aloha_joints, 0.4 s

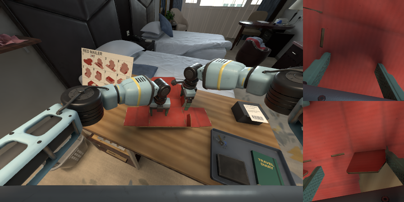R joints 118 24 -114 65 102 -72 -52, 621 -206 60, 0 -1 -100, 100 1 0, 110. L joints 106 -4 -101 55 89 -76 60, 556 -45 15, 0 0 -100, 0 -100 0, 80. Torso joints 421. Base. Head 0 47. Camera 184 0 529, 68 0 -73, 0 -100 0
[1.851, -0.069, -1.767, 0.968, 1.545, -1.328, 1.054, 0.73, 2.068, 0.419, -1.987, 1.135, 1.788, -1.250, -0.909, 1.00, 0.421, 0.000, 0.000, 0.000, 0.000, 0.819]

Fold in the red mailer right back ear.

[1.827, -0.077, -1.778, 0.941, 1.537, -1.307, 1.044, 0.73, 2.100, 0.444, -1.958, 1.180, 1.861, -1.390, -0.908, 1.00, 0.420, 0.000, 0.000, 0.000, 0.000, 0.819]
